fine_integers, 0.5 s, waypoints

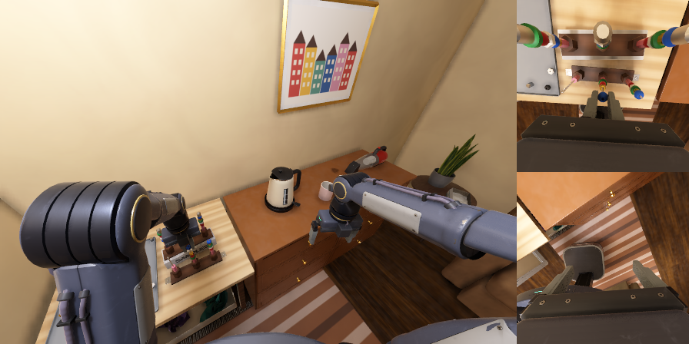R 364 -254 1063, 0 0 -100, 0 -100 0, 110. L 422 237 960, 0 0 -100, 41 -91 0, 17. Base. Camera 59 -5 1568, 80 -4 -60, -5 -100 0
36437,-25371,106276,31371,-44,60,11000,42242,23667,96022,30719,6524,-8,1746,0,0,0

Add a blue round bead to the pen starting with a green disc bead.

36431,-25383,106273,31362,-43,59,11000,42209,23741,95048,30706,6530,-11,10,14,-12,-4
